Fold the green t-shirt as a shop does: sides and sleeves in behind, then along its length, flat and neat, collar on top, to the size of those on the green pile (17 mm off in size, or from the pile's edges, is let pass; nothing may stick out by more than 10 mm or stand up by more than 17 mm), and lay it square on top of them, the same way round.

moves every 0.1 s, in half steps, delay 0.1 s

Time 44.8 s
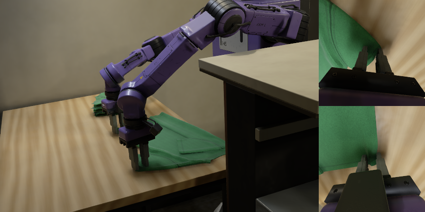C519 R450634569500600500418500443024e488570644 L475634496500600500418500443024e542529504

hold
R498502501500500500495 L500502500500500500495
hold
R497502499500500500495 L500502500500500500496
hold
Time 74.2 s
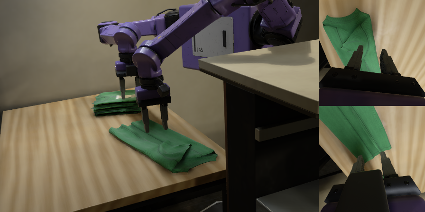C519 R468600561495600499402495480045e441549641 L490607500500600500402500481044e560508486

R583516442500536496500e504496403 L515512481500536500500
R580516441499536494500e511500404 L514514482500536500500
R579518439499536494500e516504405 L514514482500536500500
R575518439500538496500e519500411 L511514481498536501500
R572520438499536498500e525498410 L510514484499536503500
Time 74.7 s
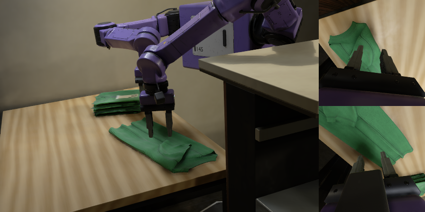C519 R487604548498600500400498509045e442548618 L493610496500600500400500509044e563512481

R569522437500536500500e530500412 L511516486501536502500
R567522436498538501500e538500413 L512518488501538502500
R567524436500538500500e543500415 L512518488501538502500
R565528437500538500500e547500419 L513520489501538502500
R563532438501538502500e553504421 L513522489502536504500
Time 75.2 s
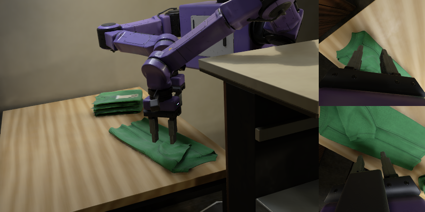C519 R502609534498600502407498538045e450548597 L495614492499600501407499538044e567516477

R562530436499538503500e557508425 L514522491502538504500
R561534437499538503500e560512431 L514524491501538502500
R558534436498538501500e562516436 L514522491501538502500
R556538433498538501500e565518442 L520532490502536499500
R556542428501536502500e570516443 L522538487504536500500
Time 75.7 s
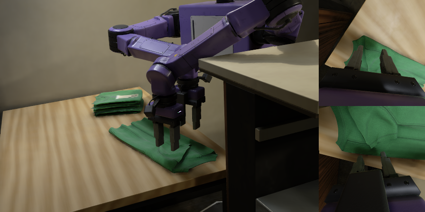C519 R516616521497600503423496563045e463549580 L497617491497600501423497564044e570521474

R499500494503496501500e494498505 L503504488503496501500 B500500500
L502502486
hold
L504504485
hold
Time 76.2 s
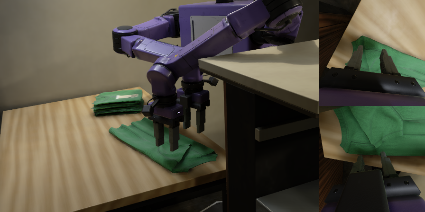C519 R518617519497600503426496567045e465550578 L497618492496600501426496567044e571522474

L502504490503500501500
L503504492e493486508
Le488478512
L504506489500500500500e486472516
hold
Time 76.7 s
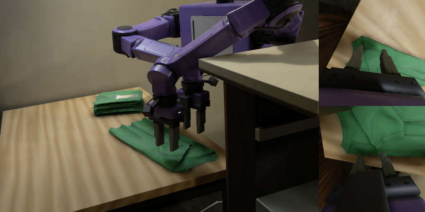C519 R518617519497600504425495566045e465550578 L497618491496600502426495567044e570520474

hold
R498500501 L498498501
hold
R498500501 L500500500 B500500500
Le486474518
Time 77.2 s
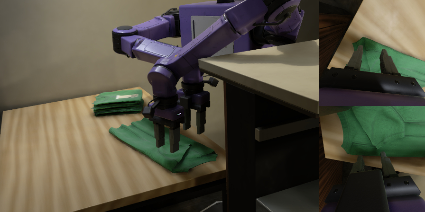C519 R518617518497600504425495566045e465550578 L497618490496600502426496567044e569518476

L503502501e468446540
Le454428560
Le449432569
Le449440574
Le452450575
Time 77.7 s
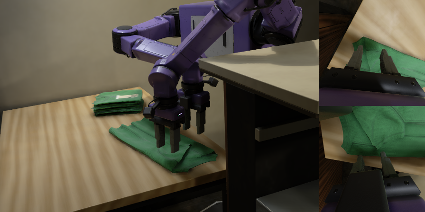C519 R518617518497600504425495566045e465550578 L497618491496600502426496567044e562507485

Le454460574
Le455468573
Le458476569
Le469484551
L499498498
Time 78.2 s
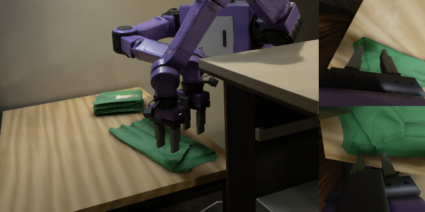C519 R518617518497600504425495566045e465550578 L497618491496600502426496567044e552498501

hold
hold
hold
hold
R504502498500502500500 L501504502500502500500
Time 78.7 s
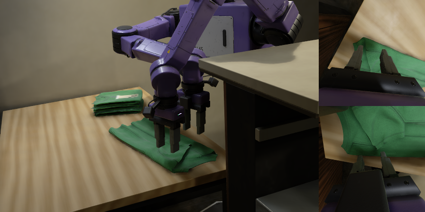C519 R518617518497600504425495566045e465550578 L497618490496600502426495567044e550497504

R506506495500504500500 L503506501500504500500
R510510488500508500500 L504510500500506500500
R513514485500510500500 L506512499500508500500
R517518480500512500500 L506516499502512499500
R520522477498512501500 L508520498502514499500
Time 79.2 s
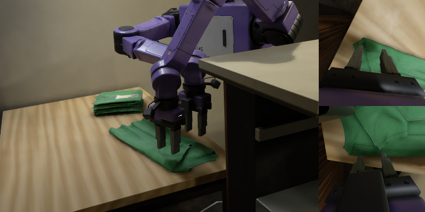C519 R519619516497600504428495569045e467550577 L498619490496600502428496570044e550498503

R522522472498514501500e527518482 L507522496502514499500
R522522472498516501500 L510522497500514500500
R523522473500516500500 L508522498500514500500
R522522476500514500500 L508520498500514500500
R520520477500512500500 L508518498502512499500
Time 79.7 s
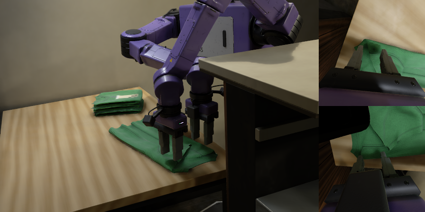C519 R524624510497600504436495577045e474553572 L500624490497600503436495577044e549501500

R517518480498512501500 L508516498502512499500
R513512485498510501500 L505512497500508500500
R510510488 L502508499500506500500
hold
L501502502500502500500
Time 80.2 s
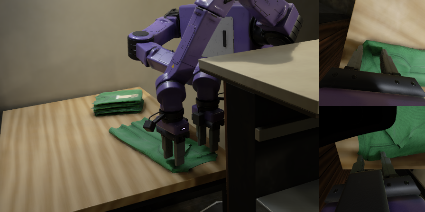C519 R528627506497600504443495582045e479554569 L501628489497600504443495582044e549504498

hold
hold
hold
R500502500 L500502500
R500506500 L498504501
R500510500e498512505 L498510501
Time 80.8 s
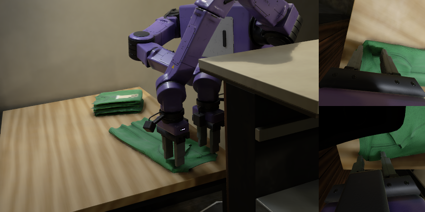C519 R528628506497600504443495582045e480555569 L501628489497600504444495582044e549504498

R501514502 L498514501
R499518503 L501518502
R498520501 L501520502
R498520501 L501520502
R501518502 L498518501
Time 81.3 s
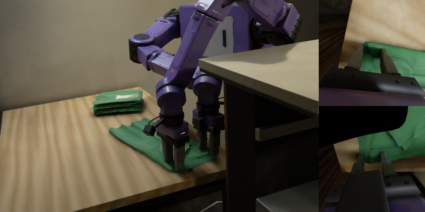C519 R528631506497600504443495582045e480557569 L501631490498600504444495582044e548506497

R501514502 L498514501
R500510500 L500510500
L500506500500500500497
L500504500500500500496
hold
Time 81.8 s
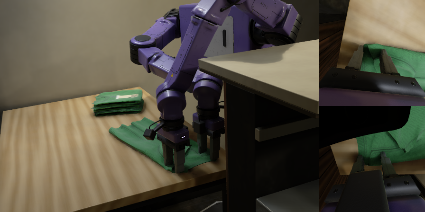C519 R528634506497600504443495582045e481558569 L501634490497600504444495582042e546508497

R500504500500502500492 L502504499500500500497
hold
hold
hold
R500502500500500500496 L502504499500500500494
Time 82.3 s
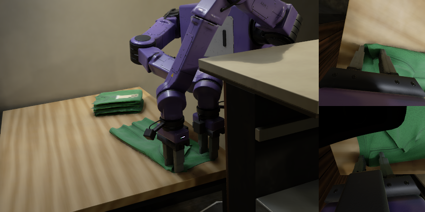C519 R528634506497600504444495583037e481558569 L501634490497600504444495582038e546508497

hold
hold
hold
R499504498500500500494 L499504498499500498495
hold
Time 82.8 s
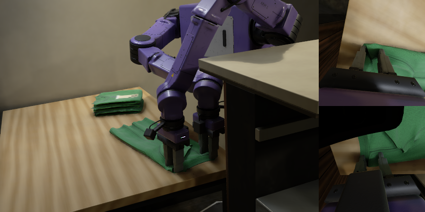C519 R528634506497600504444495583033e481558569 L501634490497600504444494583033e547508497

hold
L501504497500498500500
R499504498499500498495 L501504497500498500494
hold
hold
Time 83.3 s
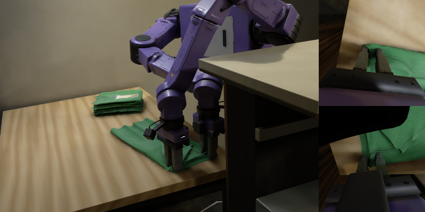C519 R528634506497600504444495583024e481558569 L501634490497600504443495582023e546508497

hold
R500504500500500500494 L502504499500500500495
hold
hold
hold
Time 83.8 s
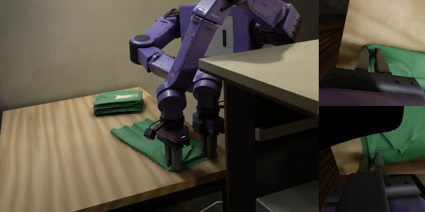C519 R528634506497600504444495583018e480558569 L501634490497600504443495582019e547508497

R499504498500500500494 L501504497500500500493
hold
R499504498
hold
R499504498500500500494 L500506500501500497495
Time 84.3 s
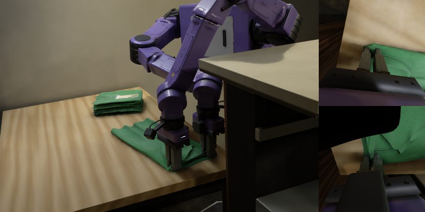C519 R528634506497600504444495583014e480558569 L501634490496600504443494582013e547508497

hold
hold
L502506499500500500500
hold
hold
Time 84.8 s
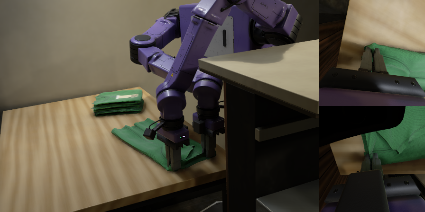C519 R528634506497600504444495583008e480558569 L501634490497600505443495582009e547508497

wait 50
R498498501 L500500500499500498500
R497492504499500498500e486502509 L499492503
R495482507496500497500 L496482506496500497500
R494472510496500495500 L494474510496500495500e492480529
R491462513494500496500 L491464513493500495500
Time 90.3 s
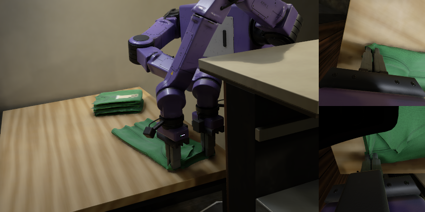C519 R527632507498600503444496583007e479558570 L501632490497600504443496582008e547507498

R488456517493500495500 L488458517493500495500
R485454520493500495500 L487454520493500495495
R485454520493500495500e458480527 L485454520493500495500
R485456523493500495500e459484529 L485456520493500495500
R484458526493500495500e459486531 L485456523491500495500
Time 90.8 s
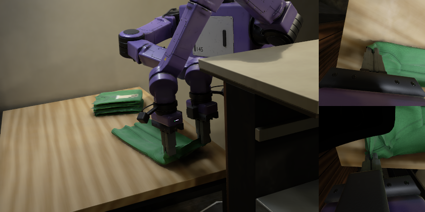C519 R525623510502600497444503583007e470552574 L498623494502600498443502582005e545500506

R482458527493500495500 L482458527493500495500
R482458527493500495500 L480458528493500495500
R481460529493500495500 L480460528493500495500
R481462529493500495500 L480462528493500495500
R482466527494500496500e468494535 L482466527493500495500
